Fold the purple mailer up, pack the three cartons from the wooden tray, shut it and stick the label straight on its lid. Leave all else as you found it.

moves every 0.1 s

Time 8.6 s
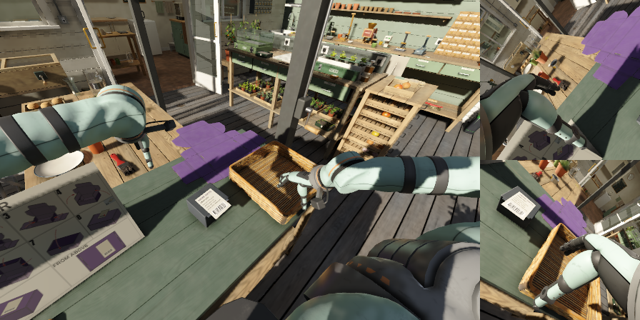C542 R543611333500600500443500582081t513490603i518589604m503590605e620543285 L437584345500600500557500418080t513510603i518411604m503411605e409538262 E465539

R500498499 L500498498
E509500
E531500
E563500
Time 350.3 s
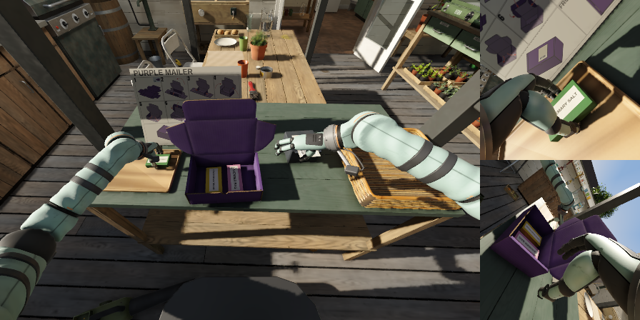C551 R536602336478593529405474514064t513501604i518577605m504578605e619573270 L418640361500600500501500400051t513492605i518428606m504428605e394597268 E500545

Lt501490499i500507499m500505499
Lt501489499i500507500m500506500
hold
hold
hold
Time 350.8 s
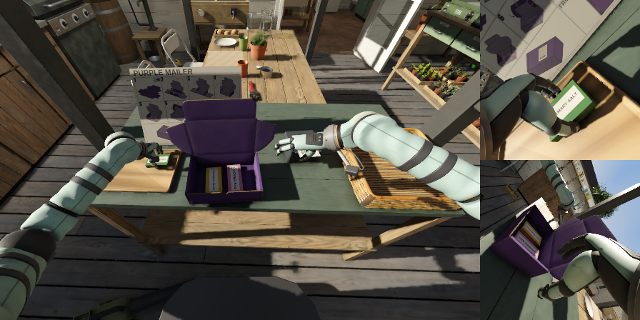C551 R536602336478593529405474514064t513501604i518577605m504578605e619573270 L418640361500600500501500400050t513492604i518429605m504429606e394597268 E500545

L500496499
L500487499
L501477498
L503475491500504500500
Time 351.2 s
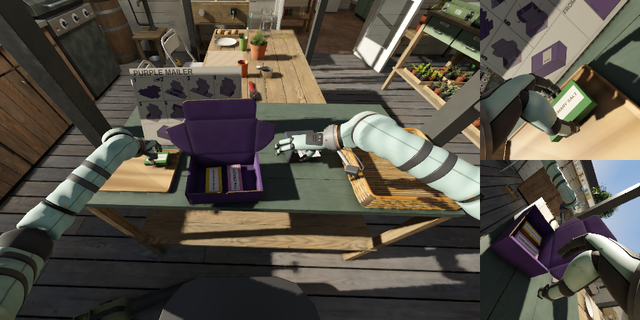C551 R536602336478593529405474514064t513501604i518577605m504578605e619573270 L419635361500600500501500400050t513492604i518429605m504429606e393595268 E500545

L506478483500509500500
L508482475500514500500
L511485470500518500500
L513487469500519500500
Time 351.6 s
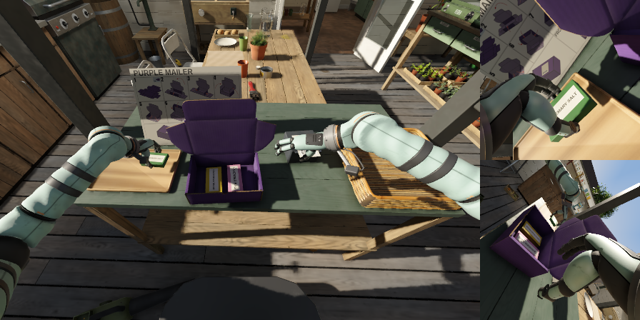C551 R536602336478593529405474514064t513501604i518577605m504578605e619573270 L422627352499600501482501402050t513492604i518429605m504429606e386592262 E500545

L515488470500519499500
L519488473499519499500
L522488477499519500500
L526488482499519500500
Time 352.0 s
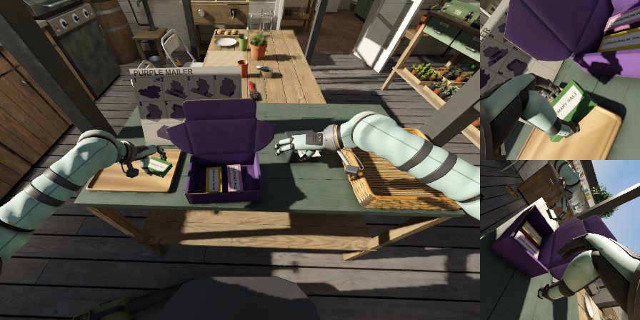C551 R536602336478593529405474514064t513501604i518577605m504578605e619573271 L430622340500600501455501411050t513492604i518429605m504429606e381589258 E500545

L529488485499520500500
L531487488500520500500
L534487490500519499500e509501516
L535488492500519499500e512503519
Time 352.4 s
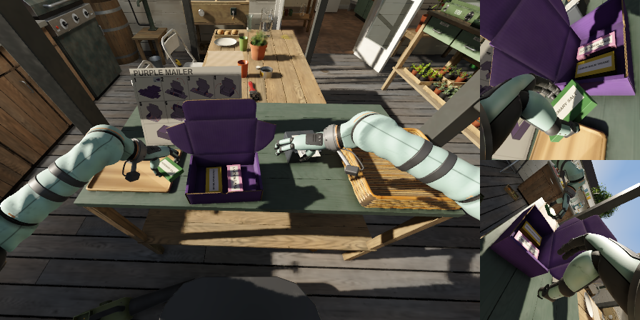C551 R536602336478593529405474514064t513501604i518577605m504578605e619573271 L443617335500600501431500427050t513492604i518429605m504429606e383588262 E500545

L535490493500519500500e514501521
L534491495499519500500e516500522
L535494497499519500500
L537497500500519500500
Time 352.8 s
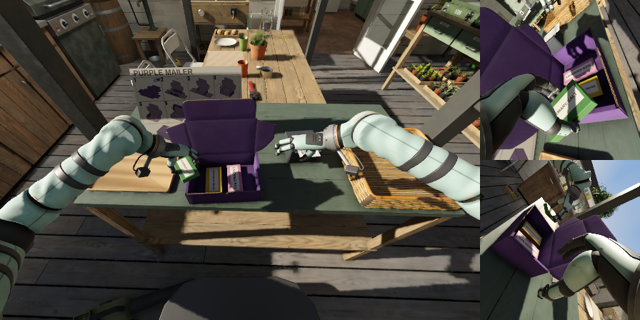C551 R536602336478593529405474514064t513501604i518577605m504578605e619573271 L459615333499600500413499450050t513492604i518429605m504429606e390588272 E500545

L538499503500518499500
L538502506500518499500
L539504508500519500500
L539505509500519500500
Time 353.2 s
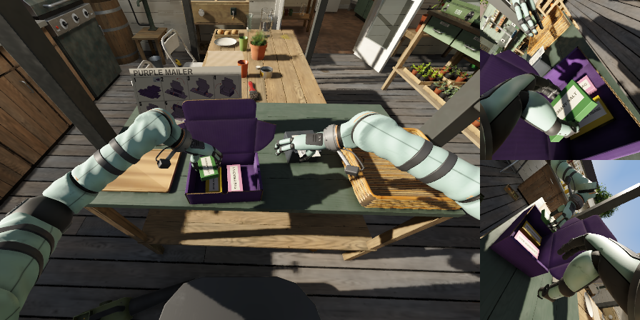C551 R536602336479593529405474514064t513501604i518577605m504578605e619573270 L473616336500600500404500473050t513492604i518429605m504429606e402589283 E500545

L536505508501517499500
L522502504501510499500t499489499m500506499
hold
hold
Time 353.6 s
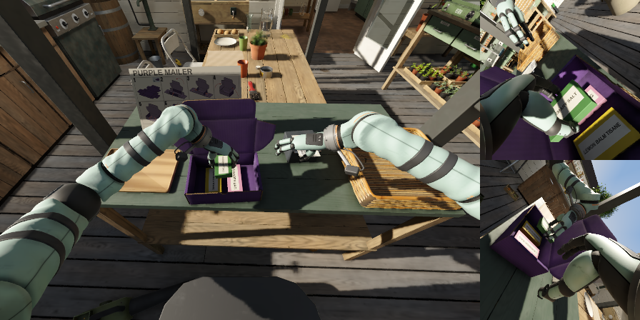C551 R536602335478593529405473514064t513501604i518577605m504578605e619573270 L486618339500600500400500493050t513492604i518429605m503429606e412588289 E500545

hold
hold
hold
hold
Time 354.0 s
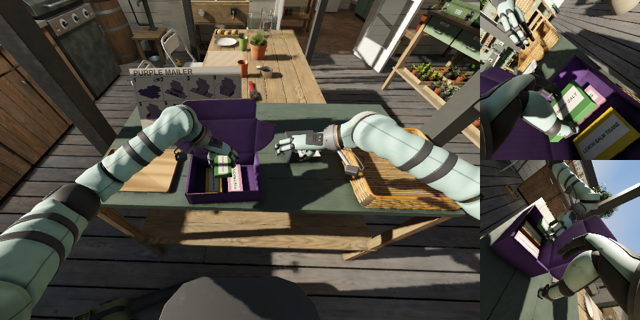C551 R536602336478593529405474514064t513501604i518577605m504578605e619573270 L486618339500600500400500493050t512492604i518429605m503429606e412589289 E500545

L498499499
L498498499
L499498499
hold
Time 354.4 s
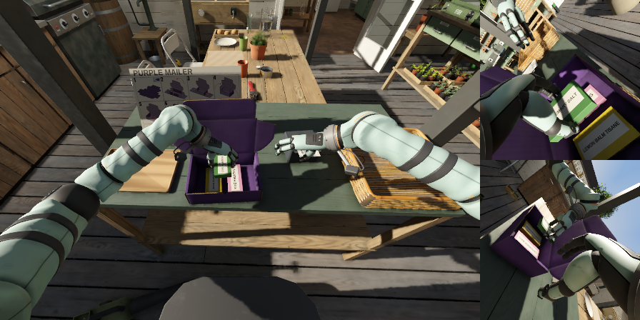C551 R536602336478593529405474514064t513501604i518577605m504578605e619573270 L485618339500600500400500493050t512492604i518429605m503429606e412588289 E500545

Lt501488499
L500506499e505507498
L499521499
L499529500
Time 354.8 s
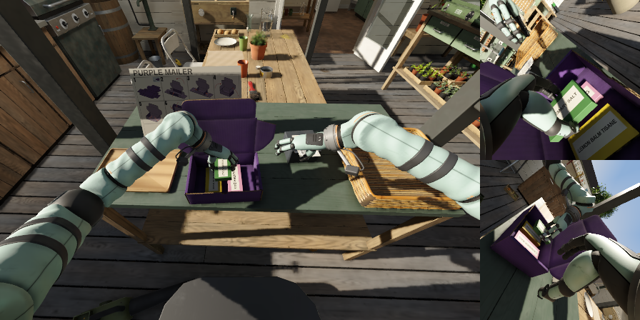C551 R536602336478593529405474514064t513501604i518577605m504578605e619573270 L485624339500600500400500493050t513492604i518429605m503429606e413591287 E500545

L499527500
L499523499
L499518498
L500511498
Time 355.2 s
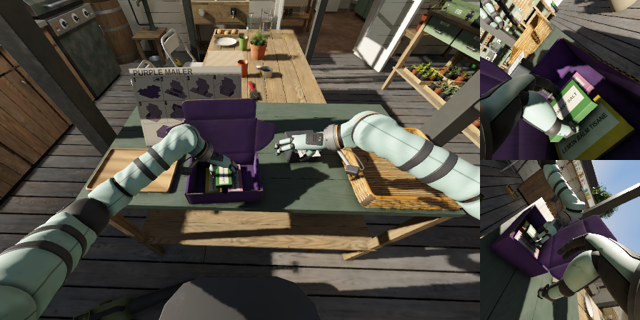C551 R536602336478593529405474514064t513501604i518577605m504578605e619573270 L485634339500600500400500493050t513492604i518429605m503429606e415596284 E500545

L500503499
hold
L499498499
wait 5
Lt501494500i500503500m500503499
Lt500501500i500501500m500501500
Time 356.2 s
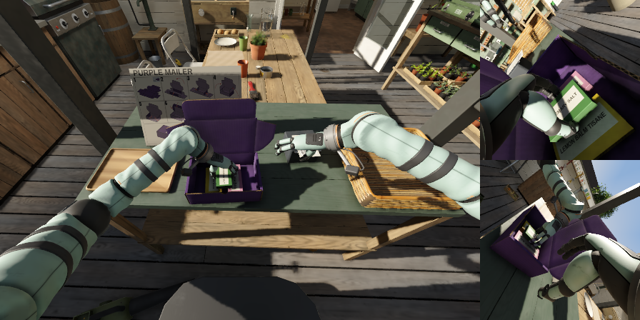C551 R536602336478593529405474514064t513501604i518577605m504578605e619573270 L485635339500600500400500493050t513492604i518429605m503429605e415597284 E500545

Li500499500m500499500
Lt500501500i500498500m500498500
Lt500501500i500497500m500497500
Lt500502500i500497500m500497500
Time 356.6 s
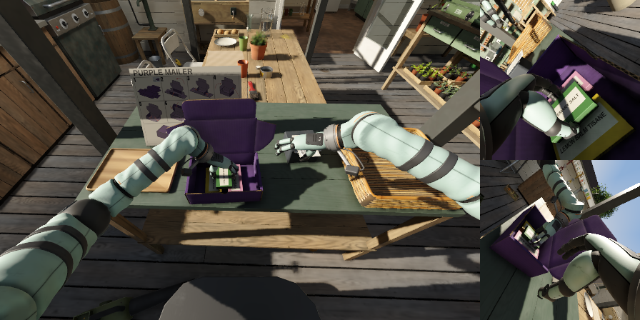C551 R536602336478593529405474514064t513501604i518577605m504578605e619573270 L485635339500600500400500493054t513494604i518427605m503427605e415597284 E500545

Lt500505500i500495500m500495500
hold
hold
hold
hold
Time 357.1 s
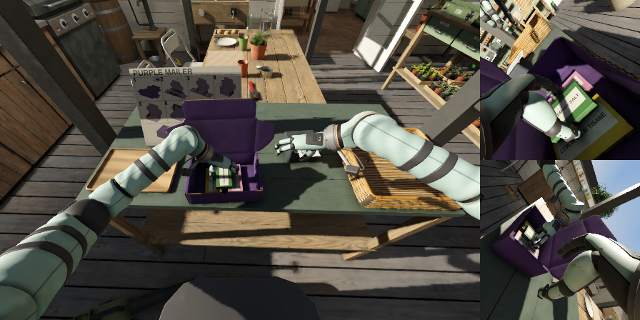C551 R536602336478593529405474514064t513501604i518577605m504578605e619573270 L485635339500600500400500493064t513499604i518422605m503423605e415597284 E500545

L500498498
L500497498
L499497499
L499490499
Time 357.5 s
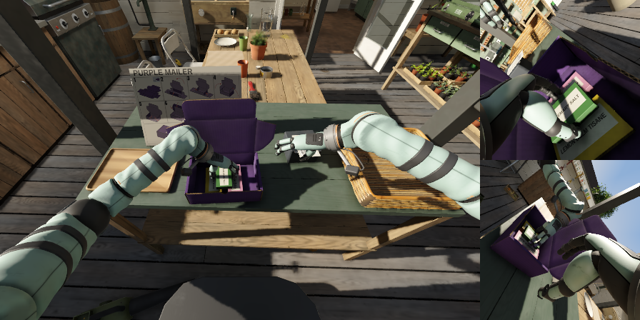C551 R536602336478593529405474514064t513501604i518577605m504578605e619573270 L485634339500600500400500493064t513499604i518422605m503422605e415597284 E500545

L500478499
R496495501501496499500 L498468499
R489489506502488498500 L495461499
R485485510502482498500 L489461500502503499500
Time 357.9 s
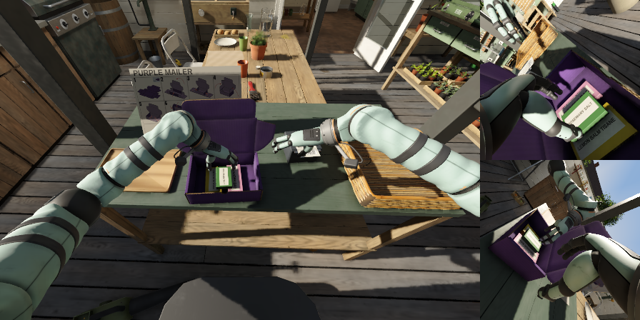C551 R534600337477593529403475506064t513501604i518577605m504578605e617573274 L484622339500600501400500493064t513499604i518422605m503422605e411591287 E500545

R484484512502481498500 L481467500505510496500
R483484511503481497500 L474471500507514494500
R483484510503481497500 L470473499507515494500e484494495
R484484510503482498500 L469474499507515495500
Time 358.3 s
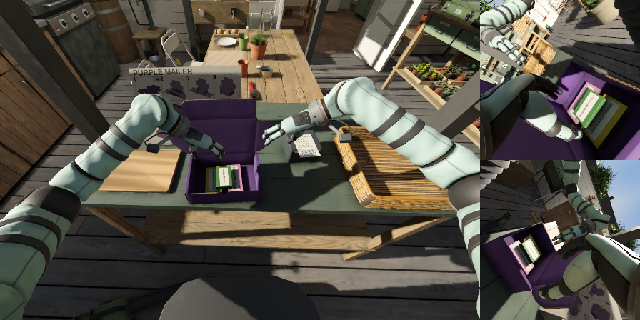C551 R527593343472593524406479473064t513501604i518577605m504578605e607571285 L473607339509599511401508514064t513499604i518422605m503422605e404586286 E500545

R485484511503482498500 L469475500508515495500
R486485511503481497500 L469475501508515494500
R486486511503481497500 L469475501507515494500
R487489517502485498500 L470476502507515494500
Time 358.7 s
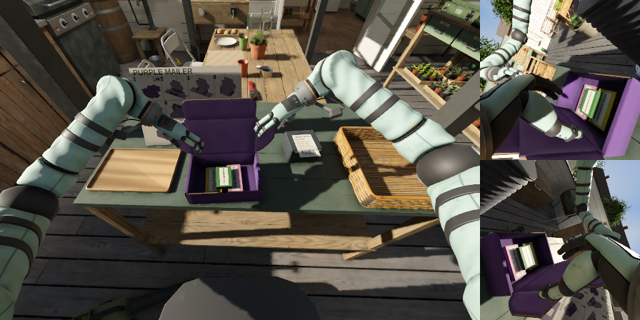C551 R520587348469593519417484447064t513501604i518577605m504578605e595566296 L460597340522596519408513537064t513499604i518422605m503422605e397581284 E500545

R489493528501490498500 L473476505508515495500
R493496526501495499500 L479476515506511496500
R497498512 L487476530
R501499501501500500500 L495481529500501500500
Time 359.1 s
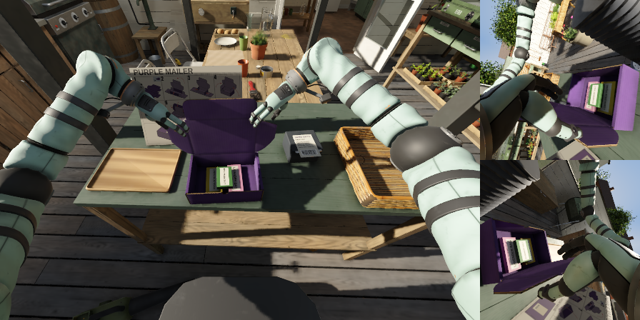C551 R518586356469593517421485441064t513501604i518577605m504578605e583561302 L452587349530593522415516550064t513499604i518422605m503422605e398573288 E500545

L500489514
R502498498
hold
hold
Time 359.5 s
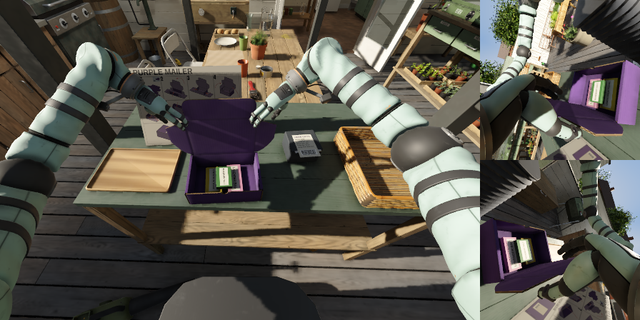C551 R518586356469593518421485441064t513501604i518577605m504578605e583561302 L452586352529593522415515550064t513499604i518422605m503422605e400570291 E500545

hold
hold
L502500500
hold
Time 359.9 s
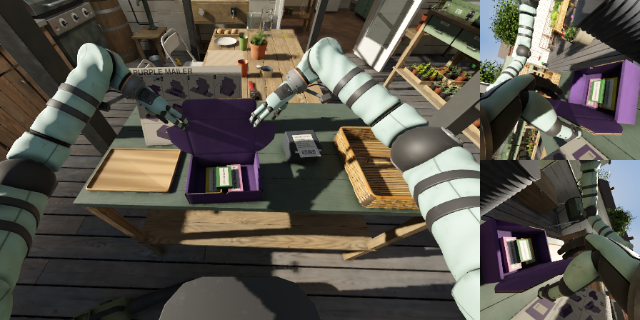C551 R518586356469593518421485441064t513501604i518577605m504578605e583561302 L452586352529593522415515550064t513499604i518422605m503422605e400570291 E500545

hold
hold
R500511500 L500510502
R500522502500501500500 L501522505
R501522503500504501500 L501521505500497499500
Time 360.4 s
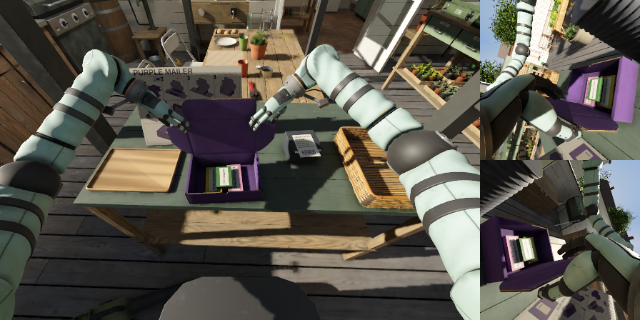C551 R518591357469593518421485441064t513501604i518577605m504578605e582564302 L452591353529593522415515550064t513499604i518422605m503422605e402573291 E500545

R501515501500508503500 L502514503501493498500
R500507497500512505500 L502507499501489496500
R500500495500515506500 L502500496501486494500
R500497495500517506500 L501497495501484493500
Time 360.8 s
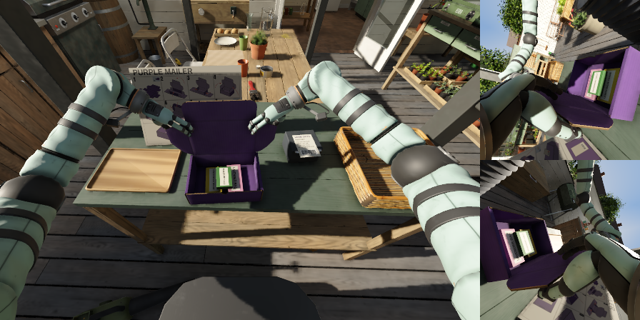C551 R517595357467591523413479455064t513501604i518577605m504578605e588570298 L453595354531591527409520536064t513499604i518422605m503422605e399579286 E500545

R500497496500517507500 L501497496500483493500
R499497496500516507500 L502497496500483493500e495519483
R499498495500516507500 L502497495501484493500
R499497493500517507500m499500500 L502497494501484493500
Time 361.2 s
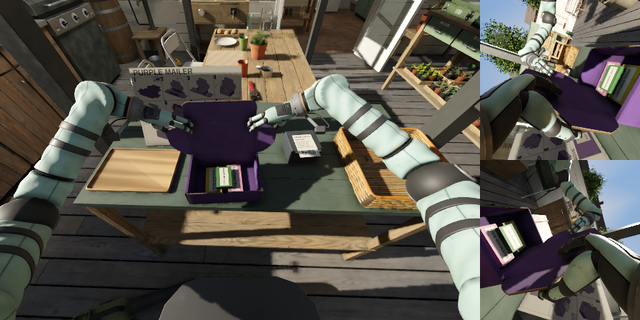C551 R517595356465588532407471478064t511501604i518577605m505578605e595575292 L453595353532588536405529513065t511500604i518422605m504422605e396587278 E500545

R498497492500517507500 L502497493500483493500
R498497493500517507500t503501500e514506487 L503497493500483493500
R498497493500517507500e513504488 L504497493501483493500t503499501m498500500
R497498494500517507500m498500500e511504489 L504497494501483493500
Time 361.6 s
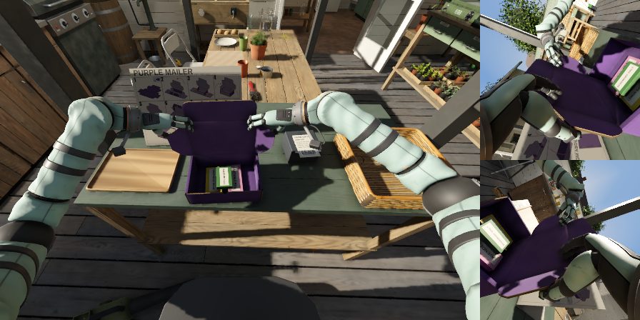C551 R516594354466585540408462502063t511502604i518577605m504577605e602578286 L454594351531584544408539489064t511499604i518422605m504423605e394594270 E500545

R496498494500517507500t504500500 L505497494501483493500
R495497493500516507500t504499501 L506497494501483493500t504499500
R495497494500516507500 L506498494500484493500t502498500i500502500m499501500
R493497494500517507500t503500501 L507498495500484493500t501492501i500506501m500502500
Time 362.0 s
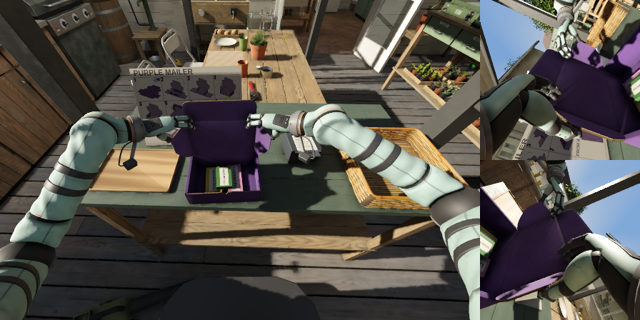C551 R514593352468582548415452524064t513500605i518577605m503577605e605582283 L456593349527581552418548467063t512499605i518422605m503423605e394601263 E500545

R492498494500517507500 L509498495501483493500t501489501i499508501m500504500e518522489
R489498495500517507500t503502500 L512497495501483493500t501493501i500504501m500502500
R486497495500516506500 L515497496501484494500t501504499i500495499m500497500
R482497496501511504500m500501500 L520497498501490496500t501507499
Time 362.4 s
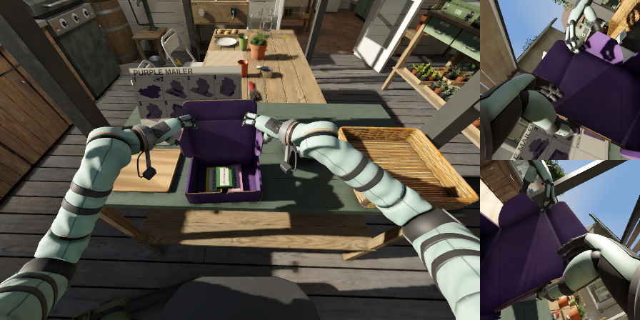C551 R510593350472579554427445542065t513500605i518577605m503577605e596596279 L460592348522579558432555451054t511494606i518429606m503426605e403610259 E500545

R481498498m501501500 L521498499t502506499i500495499
R497500499500500500500t502503500 L504499499500501500500t503503499
R515500501500497498500m501502500 L485500499499504502500
R517500501500491496500 L482500499499509504500t504500500
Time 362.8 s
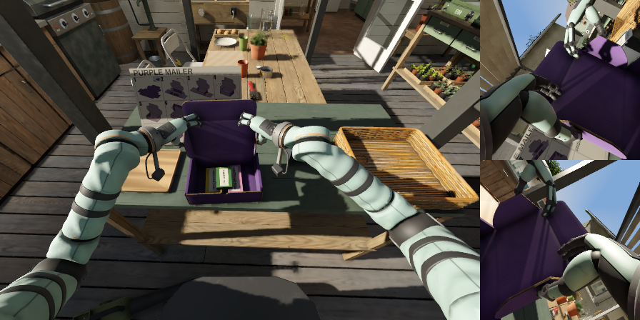C551 R508592350473578556430444544064t514501604i518577605m504578605e594597278 L462592348521578559435556449066t512501604i518423605m503422605e404610259 E500545

R511500501500486494500 L488500500500514506500t503499500
R509500502500484493500t500502500m499500500 L492500501500516506500e480479509
R508500502500483494500m500499500 L492500502499517506500t502498500e485480511
R508499502500483494500t499501500 L493499501499517507500
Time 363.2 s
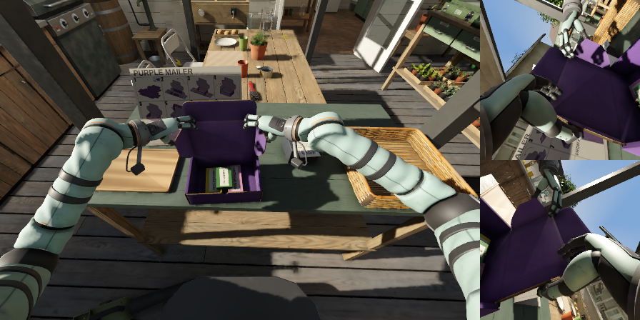C551 R512594351468581550417451526063t514502604i518577605m503578605e605582283 L458593348527581552420549466065t514501604i518423605m503422605e394601263 E500545

R509497502500484493500t499500500 L493498501500516507500t500498501
R510491502500484493500t499499500 L491492500500516507500t498499501
R510484502500483493500 L490484500499517507500
R510479501499482494500t499499500 L489479500499517507500
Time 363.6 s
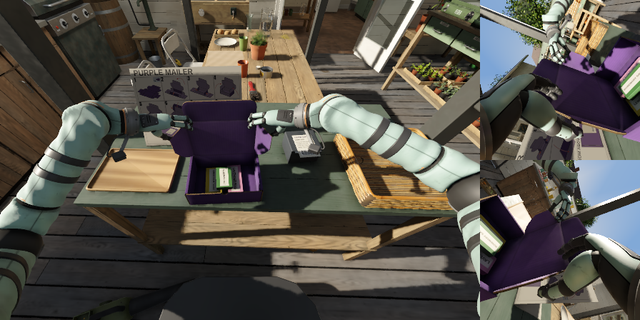C551 R516591352466584542408461504063t513502604i518577605m504577605e607570286 L454590349530584545409540487064t513499605i518423605m503422605e390591269 E500545

R511477501499484495500 L489477501499515505500
R509481500495492502500 L491482501495507498500
R506489500490501508500 L493489500490499491500
R505493501487505511500 L495493500489495488500
